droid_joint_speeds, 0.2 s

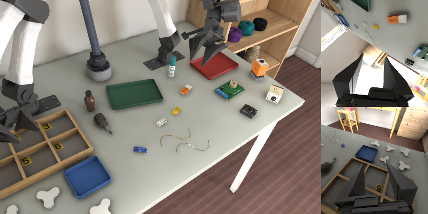R joints -62 -31 159 35 24 94, 283 -348 130, 86 33 -38, 44 -87 23, 60. L joints -25 -27 130 54 39 -24, 282 269 147, 54 -61 -58, 34 79 -51, 57. Camera 830 -365 710, -53 47 -71, 59 80 8

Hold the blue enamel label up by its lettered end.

[0.20, 0.09, -0.16, 0.04, 0.12, -0.20, 0.39, 0.48, 0.11, 0.00, -0.15, 0.13, 0.05, 0.38]
